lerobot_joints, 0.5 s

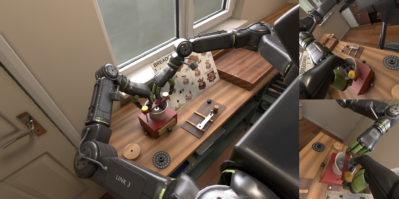R joints 91 38 -91 96 103 -55 -21, 492 -57 175, 0 0 -100, 26 97 0, 38, tips 15 20 124, 24 73 125, 6 74 125, -10 40 66, -22 39 59. L joints 75 23 -61 72 104 -94 -69, 498 63 178, 1 -1 -100, 46 89 0, 15, tips 8 -33 124, 25 -66 126, 6 -60 125, -10 -43 56, -22 -42 51. Torso joints 428. Base. Camera 63 296 682, 62 -38 -69, -62 -77 -13
{"right_j1.pos": 91.2, "right_j2.pos": 38.0, "right_j3.pos": -90.6, "right_j4.pos": 95.9, "right_j5.pos": 103.3, "right_j6.pos": -54.6, "right_j7.pos": -21.4, "right_grip.pos": 40, "right_thumb_x.pos": 15.5, "right_thumb_y.pos": 19.9, "right_thumb_z.pos": 124.4, "right_index_x.pos": 24.0, "right_index_y.pos": 73.0, "right_index_z.pos": 125.1, "right_middle_x.pos": 6.4, "right_middle_y.pos": 73.7, "right_middle_z.pos": 125.4, "right_ring_x.pos": -9.9, "right_ring_y.pos": 40.3, "right_ring_z.pos": 65.7, "right_little_x.pos": -21.7, "right_little_y.pos": 39.0, "right_little_z.pos": 59.4, "left_j1.pos": 74.9, "left_j2.pos": 23.0, "left_j3.pos": -61.0, "left_j4.pos": 71.9, "left_j5.pos": 104.3, "left_j6.pos": -93.9, "left_j7.pos": -68.6, "left_grip.pos": 15, "left_thumb_x.pos": 7.8, "left_thumb_y.pos": -32.9, "left_thumb_z.pos": 123.6, "left_index_x.pos": 25.4, "left_index_y.pos": -65.7, "left_index_z.pos": 126.3, "left_middle_x.pos": 6.2, "left_middle_y.pos": -59.6, "left_middle_z.pos": 124.9, "left_ring_x.pos": -10.1, "left_ring_y.pos": -43.1, "left_ring_z.pos": 56.1, "left_little_x.pos": -21.9, "left_little_y.pos": -41.6, "left_little_z.pos": 51.4, "t1.pos": 428.4, "forward.pos": 0.0, "left.pos": 0.0, "turn_left.pos": 0.0}

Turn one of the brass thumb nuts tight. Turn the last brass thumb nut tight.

{"right_j1.pos": 91.5, "right_j2.pos": 38.1, "right_j3.pos": -90.9, "right_j4.pos": 96.1, "right_j5.pos": 102.9, "right_j6.pos": -54.8, "right_j7.pos": -20.2, "right_grip.pos": 16, "right_thumb_x.pos": 15.5, "right_thumb_y.pos": 32.5, "right_thumb_z.pos": 124.4, "right_index_x.pos": 24.0, "right_index_y.pos": 61.5, "right_index_z.pos": 125.1, "right_middle_x.pos": 6.4, "right_middle_y.pos": 61.1, "right_middle_z.pos": 125.4, "right_ring_x.pos": -9.9, "right_ring_y.pos": 40.3, "right_ring_z.pos": 65.9, "right_little_x.pos": -21.6, "right_little_y.pos": 38.7, "right_little_z.pos": 59.6, "left_j1.pos": 74.9, "left_j2.pos": 23.1, "left_j3.pos": -61.0, "left_j4.pos": 72.1, "left_j5.pos": 104.3, "left_j6.pos": -93.9, "left_j7.pos": -68.6, "left_grip.pos": 1, "left_thumb_x.pos": 11.7, "left_thumb_y.pos": -40.3, "left_thumb_z.pos": 121.7, "left_index_x.pos": 24.1, "left_index_y.pos": -59.8, "left_index_z.pos": 125.3, "left_middle_x.pos": 6.2, "left_middle_y.pos": -57.6, "left_middle_z.pos": 123.9, "left_ring_x.pos": -10.1, "left_ring_y.pos": -43.1, "left_ring_z.pos": 56.9, "left_little_x.pos": -21.2, "left_little_y.pos": -41.7, "left_little_z.pos": 51.7, "t1.pos": 428.4, "forward.pos": 0.0, "left.pos": 0.1, "turn_left.pos": 0.0}
